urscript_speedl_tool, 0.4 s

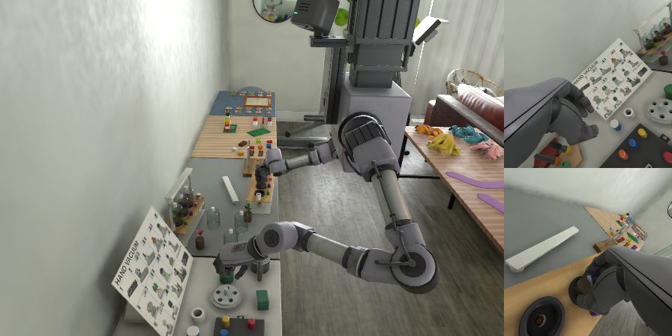R 58 992 1730, -1 100 -1, -39 1 92, 29, tips 15 24 124, 22 69 125, 5 69 124, -12 42 58, -28 40 53. L -51 770 822, -16 99 5, 94 17 -30, 23, tips 15 -28 124, 22 -66 125, 5 -66 125, -11 -40 66, -27 -38 60. Base. Camera 1092, 1 46 89, 100 -1 0

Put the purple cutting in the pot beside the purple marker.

speedl(in_tool([0.000, 0.000, 0.000, 0.00, 0.00, 0.00]), a=5) # right
rq_move(172) # right
set_thumb([-0.002, -0.016, 0.002]) # right
set_index([0.000, 0.007, 0.002]) # right
set_middle([0.000, 0.009, 0.001]) # right
set_ring([0.000, 0.000, 0.000]) # right
set_little([0.000, 0.000, 0.000]) # right
speedl(in_tool([0.000, 0.000, 0.000, 0.00, 0.00, 0.00]), a=5) # left
rq_move(192) # left
set_thumb([0.000, 0.000, 0.000]) # left
set_index([0.000, 0.000, 0.000]) # left
set_middle([0.000, 0.000, 0.000]) # left
set_ring([0.000, 0.000, 0.000]) # left
set_little([0.000, 0.000, 0.000]) # left
set_base([0.000, 0.000, 0.000])
